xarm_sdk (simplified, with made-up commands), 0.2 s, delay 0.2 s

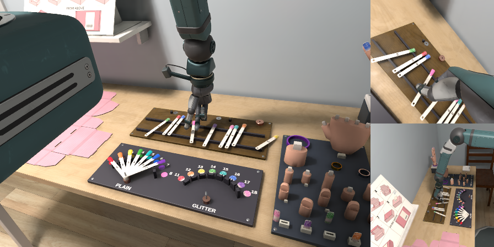R 527 -47 841, -54 -7 -84, 84 7 -54, 0, tips 51 45 118, 20 45 120, 5 40 64. Base. Camera -45 -256 1273, 76 33 -56, 34 -93 -9
arm.set_servo_cartesian([526.7, -47.2, 841.1, -147.0, 0.9, 95.7])
arm.set_gripper_position(0)
arm.move_thumb(50.6, 45.1, 117.7)
arm.move_index(20.4, 45.3, 119.6)
arm.move_middle(5.1, 39.8, 64.0)
base.move(0.0, 0.0, 0.0)

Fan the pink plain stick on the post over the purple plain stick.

arm.set_servo_cartesian([527.4, -47.9, 830.6, -147.2, 1.1, 95.8])
arm.move_thumb(50.3, 44.7, 118.1)
arm.move_index(20.6, 45.0, 119.5)
arm.move_middle(5.1, 39.9, 64.0)
